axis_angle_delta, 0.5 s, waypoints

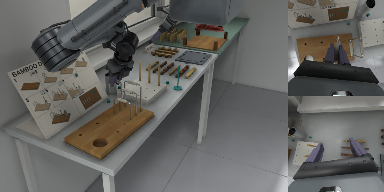R 429 -499 1035, 63 13 -77, 21 -98 0, 84. L 338 69 1005, 45 -19 -87, -38 -93 1, 16. Base. Camera -256 928 1483, 42 -78 -46, -88 -47 0

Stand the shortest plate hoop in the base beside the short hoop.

right position: 0.0 0.0 0.0
left position: -0.4 1.2 -10.1; rotation: 0.01 0.00 1.00 15.9; gripper: 0.0
base: 0.0 0.0 0.0
